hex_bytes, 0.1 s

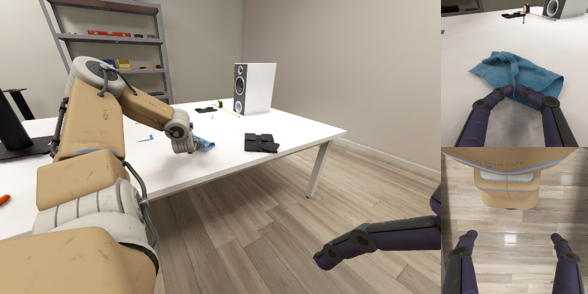R 141 174 29, -15 99 -8, -46 0 89, 126, tips 0 -74 146, 0 74 147. L -121 345 673, -1 50 87, 100 -1 1, 1, tips 0 9 146, 0 -8 146. Camera 361, 0 46 89, 100 0 0

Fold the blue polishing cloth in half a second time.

800800800800800800000800800800800800800808804802800800800FFF8007F27FA800800800
